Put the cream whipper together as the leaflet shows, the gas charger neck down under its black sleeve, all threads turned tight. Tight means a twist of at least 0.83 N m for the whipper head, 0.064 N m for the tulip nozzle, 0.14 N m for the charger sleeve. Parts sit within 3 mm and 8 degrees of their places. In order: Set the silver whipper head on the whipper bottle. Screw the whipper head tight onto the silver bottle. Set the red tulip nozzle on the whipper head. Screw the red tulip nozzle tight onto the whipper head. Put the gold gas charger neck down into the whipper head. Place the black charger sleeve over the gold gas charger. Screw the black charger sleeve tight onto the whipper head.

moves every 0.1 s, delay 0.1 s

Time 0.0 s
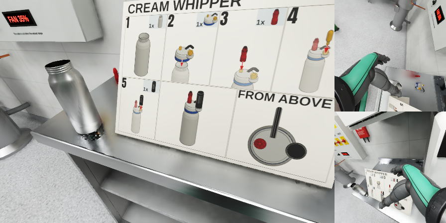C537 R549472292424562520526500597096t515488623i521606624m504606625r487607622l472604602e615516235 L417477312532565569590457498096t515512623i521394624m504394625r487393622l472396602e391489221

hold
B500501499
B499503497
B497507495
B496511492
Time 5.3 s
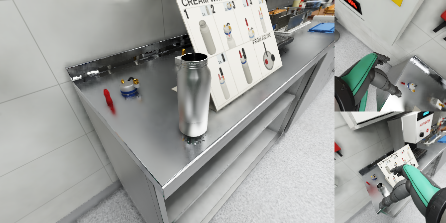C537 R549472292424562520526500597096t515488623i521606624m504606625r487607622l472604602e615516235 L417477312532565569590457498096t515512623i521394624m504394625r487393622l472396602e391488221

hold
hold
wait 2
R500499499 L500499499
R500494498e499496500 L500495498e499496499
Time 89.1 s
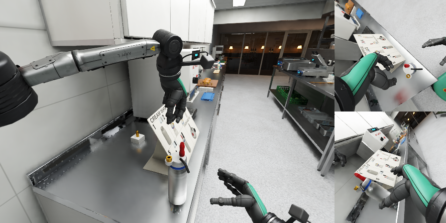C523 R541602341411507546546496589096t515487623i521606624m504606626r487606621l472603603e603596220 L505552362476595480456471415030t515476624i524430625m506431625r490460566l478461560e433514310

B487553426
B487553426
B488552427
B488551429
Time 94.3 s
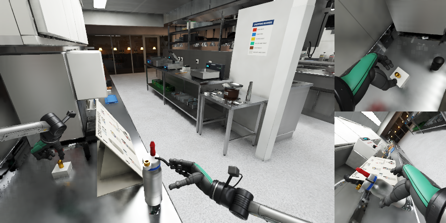C523 R506602356400504503503500600096t515489624i521604625m504605626r487604621l472603603e595570266 L380608389503598517598500481036t515479624i524427625m506428625r490460566l478461560e394539293

hold
hold
L501499500
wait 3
R487504500t500506501i500494501m500496500r500494500l500498501 L500507502
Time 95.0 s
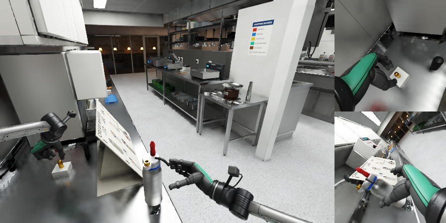C523 R506602356400504503503500600096t515489624i521604625m504605626r487604621l472603603e595570266 L380608389503598517598500481036t515479624i524427625m506428625r490460566l478461560e394539293

R474507500 L499514503500500501500
R464506501i500496500m500496500 L499518503500501501500
R461504502m500500499l500497502 L499518503
R466502501500501500500t500508501i500497500m500498500 L500515502
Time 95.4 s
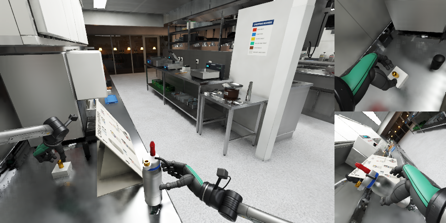C523 R496605356400504503503500600089t515495625i521598626m504601625r487599621l472602604e589573268 L380613390502599517598501480036t515479624i524427625m506428625r490460566l478461560e396540294

R476501500t500501500i500499500m500499500l500500501 L500510501
R488500500t500499500i500501500m500498500l500499500 L501505500
R497499500i500502500
hold
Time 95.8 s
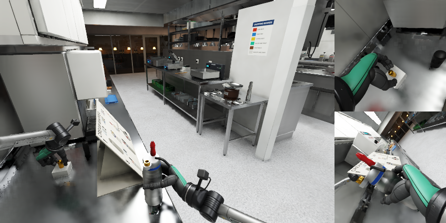C523 R485605356400504504504500600087t515497625i521598625m504599625r487599621l472598606e582577269 L380618391503599517598501480036t515479624i524427625m506428625r490460566l478461560e398542296

hold
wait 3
Rt500504500i500495500m500494500r500493500l500494502 Lt500494500i500505500m500505500
Rt500510500i500489500m500488500r500488500l500488503 Lt500489500i500511500m500510500
Rt500510500i500489500m500487501r500487500l500487502 Lt500488500i500511500m500511500
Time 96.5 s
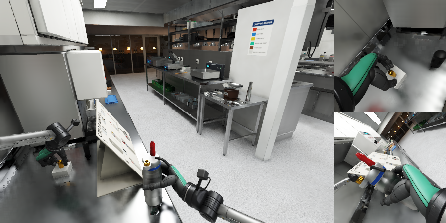C523 R485605356400504504504500600083t515498625i521595626m504596625r487595621l473591609e582577269 L380618391502599517598501480031t515476624i524430625m506430625r490460566l478461560e398542296

Rt500510499i500489499m500488500r500487500l499500500 Lt500490500i499511500m500510500
Rt500509500i500489500m500488500r500487500l499506498 Lt500497499i499501499m500501499r500500499l501500499
Rt500497500i500488500m500488500r500488500 Lt500492498i499503499m500503499r500500497l501499498
Ri500488500m500488500r500501500 Lt501487495i499505498m500505497l501500497
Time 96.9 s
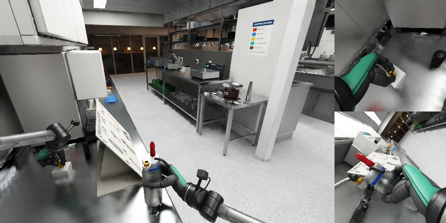C523 R485605356400504504504500600059t515508624i521582625m504581625r487581621l473587610e582577269 L380618391502599517598501480013t515467625i524440625m506439625r490460566l478461560e398542296

R500500500t500500499i500495500m500500499r501500500 Lt501488496r500500497l501500497
Rt500510500i500501500m500502499r500499500l500498501 Li499507498m499507497r500500497l501500497
Rt500517499i500501499m500502499r500499500 Lr500500497
Rt500520499i500498499m500498499r500498500 Lm499506498r500500497l500500498
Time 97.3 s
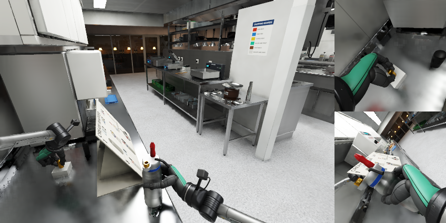C523 R485605356400504504504500600056t515506624i521576626m504577625r488579622l472589609e582577269 L380618391502599517598501480010t515465623i524440625m506440624r490460562l479461556e398542296

Rt500515499i500495499m500496499l500501500 Lr500500497l500500498
Rt500514499i500491499m500493499r500497500
Lt500494498i499503499m500504499r500499497l500499498
hold
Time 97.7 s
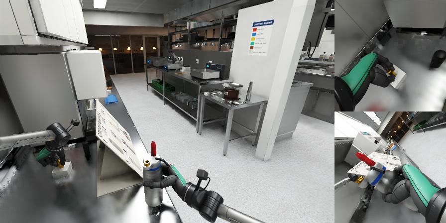C523 R485605356400504504504500600051t515510624i521576625m504576625r487579622l473589609e582578269 L380618391502599517598501480010t515465623i524440625m506440625r490460558l479461553e398542296

Rt500515499r500497499
Lr499499499l500499499
hold
L500491500
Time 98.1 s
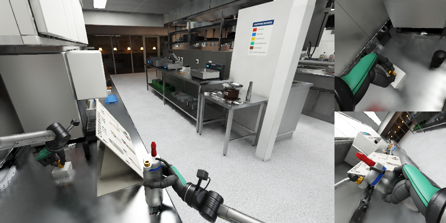C523 R485605356400504504504500600051t515510624i521576625m504576625r487578621l473589609e582578269 L380618391502599517598501480010t515466623i523440625m506440625r490458557l478459552e398542296

L500475500r500499499l500499499
L508462499500502502500
L521454497501505504500
L532451497501507506500t501492498i500504499m500504498r500499500
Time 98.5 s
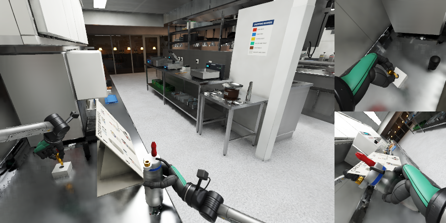C523 R485605356400504504504500600051t515510624i521576625m504576625r487578621l473589609e582577269 L384603390500598518597504477010t515466623i523440625m506440625r490458556l478458551e394538292

L538450497501508507500t501490498m500505498
L540450497501508507500t501489496i499505498m500506497
L540450496501508507500
L541451496500509507500t501488496i499506498m500507497
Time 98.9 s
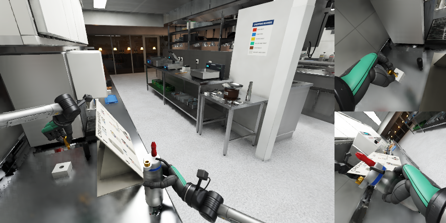C523 R485605356400504504504500600051t515510624i521576625m504576625r487578621l473589609e582577269 L401581389492597521593515466010t515465623i523441625m506440625r490457556l478458551e393533291

L541450497500509507500
L540450497501509508500
L540450496501509508500
L543454493500509506500e514480508
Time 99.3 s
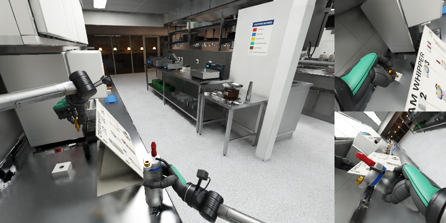C523 R485605356400504504504500600051t515510624i521576625m504576625r487578621l473589609e582577269 L416562387484596523586525456009t515465623i524441625m506440625r490457556l478458551e396529293

L546459489500509504500e515480508
L549470483499509502500e513483506
L552484476498509498500e511488505
L552498470497508495500e508493504
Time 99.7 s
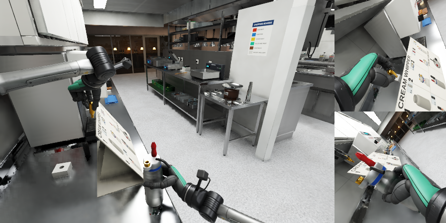C523 R485606356400504504504500600051t515510624i521576625m504576625r487578621l473589609e581578269 L440546380484596525578528443009t515465623i524441625m506440625r490457556l478458551e403520296

L550509467496507493500e507496504
L549515466495506492500
L549517465494506491500
L549517465494507491500
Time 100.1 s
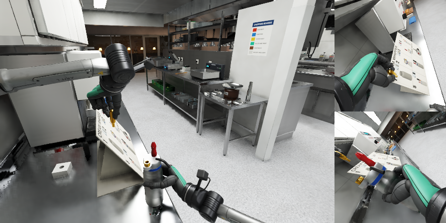C523 R485606356400504504504500600051t515510624i521576625m504576625r487578621l473589609e582578269 L459551367495598521574518435009t515465623i524441625m506440625r490457556l478458551e405518298

L549517465495507491500
L545519468495506492500
L538523473495505493500
L526524481496503494500
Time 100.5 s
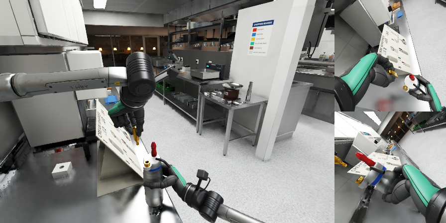C523 R485606356400504504504500600051t515510624i521576625m504576625r487578621l473589609e582578269 L482560351509599514568504427009t515465623i524441625m506440625r490457556l478458551e412519303

L512521491
L503516497
L500509500
hold
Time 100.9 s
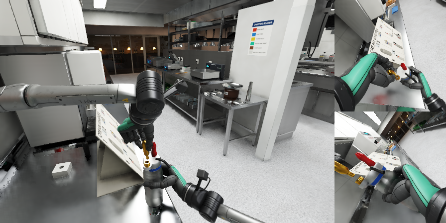C523 R485606356400504504504500600051t515510624i521576625m504576625r487578621l473589609e582578269 L485567348513599512567500426009t515465623i524441625m506440625r490457556l478458551e413521304

L500501500
hold
Lt500489497
hold
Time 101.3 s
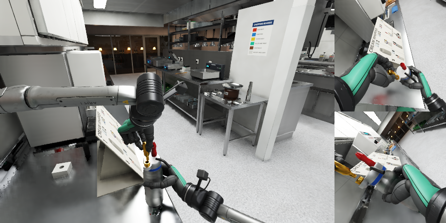C523 R485606356400504504504500600051t515510624i521576625m504576625r487578621l473589609e582578269 L485567348513598512567500426009t515465624i524441625m506440625r490457556l478458551e413521304

hold
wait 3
L499500500
hold
hold
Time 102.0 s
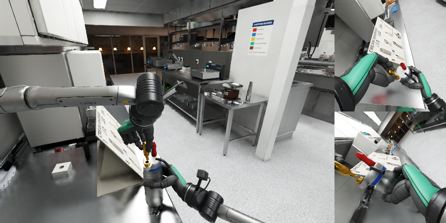C523 R485606356400504504504500600051t515510624i521576625m504576625r487578621l473589609e582578269 L485567348513598512567500426009t515465624i524441625m506440625r490457556l478458551e413521304

Ri499494499m500494498r501498500
hold
L501501499500500503500e505495501
L502503498501500505500
L502503499
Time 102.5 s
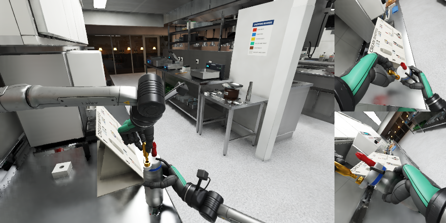C523 R485605356400504504504500600051t515510624i521575625m504575625r488578621l473589609e582577269 L485568348510599512567502426009t515465624i524441625m506440625r490457556l478458551e413520304

L501503500500500501500
L500503500
L500504500
L500504500
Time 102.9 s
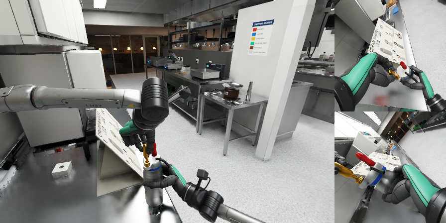C523 R485605356400504504504500600051t515510624i521575625m504575625r488578621l473589609e582577269 L485569348508599512567504426009t515465624i524441625m506440625r490457556l478458551e415520305

L500504500
L500504500
L500504500
L500503500
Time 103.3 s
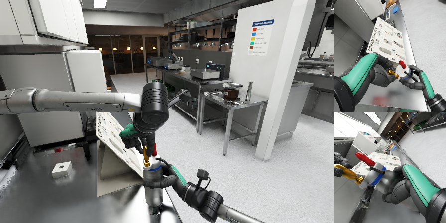C523 R485605356400504504504500600051t515510624i521575625m504575625r488578621l473589609e582577269 L485572348508599512567504426009t515465624i524441625m506440625r490457556l478458551e415521305

L499503500
hold
L500499500
hold
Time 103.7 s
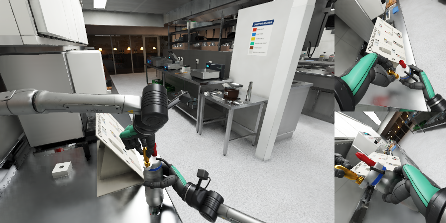C523 R485605356400504504504500600051t515510624i521576625m504576625r488578621l473589609e582577269 L485572348508599512567504426009t515465624i524441625m506440625r490457556l478458551e415521305

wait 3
L500500500
Lt501491497i499504499m500505498
Lt500498500i500501500m500501500
Lt500501500i500499500m500499500
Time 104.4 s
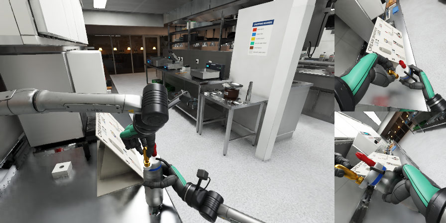C523 R485605356400504504504500600051t515510624i521576625m504576625r488578621l473589609e582578269 L485572348508599512567504426010t515466624i524441625m506440625r490457556l478458551e415521305

Lt500502500i500499500m500499500
Lt500502500i500498500m500498500
Lt500502500i500497500m500497500
Lt500506500i500493500m500493500r500501502l500501501
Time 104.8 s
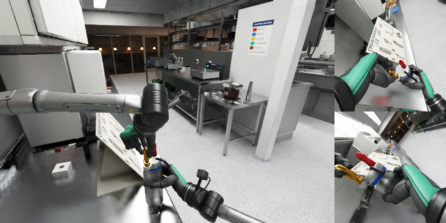C523 R485605356400504504504500600051t515510624i521576625m504575625r488578621l473589609e582577269 L485572348508599512567504426014t515468624i524439625m506438625r490457556l478458551e415521305

Lt500509500i500491500m500491500r500503503l500502504
Lr500502506l501503504
Li500495500r500501505l501501505
hold
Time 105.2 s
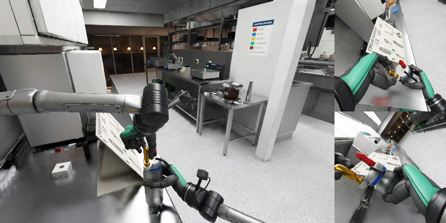C523 R485605356400504504504500600051t515510624i521576625m504575625r488578621l473589609e582577269 L485572348508599512567504426031t515476624i524430625m506429625r490460561l478461555e415521305

Lr500500502l500500503
Lr500500502
Lr500500502l500500502
Lr500500502
Lr500500502l501500501
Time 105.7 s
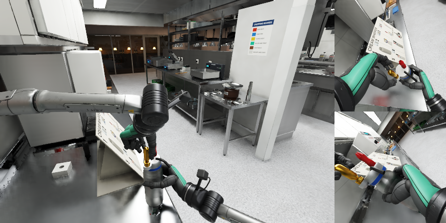C523 R485605356400504504504500600051t515510624i521576625m504575625r488578621l473589609e582578269 L485572348508599512567504426033t515477624i524429625m506429625r490459565l478461559e415521305

hold
L499496500t500504500i500496500m501496500
L498482501t500505500i500495500m500495500
L493470505500500502500
Rt502515499i500494500m501494499r499498500 L476472516499500506500m500498500
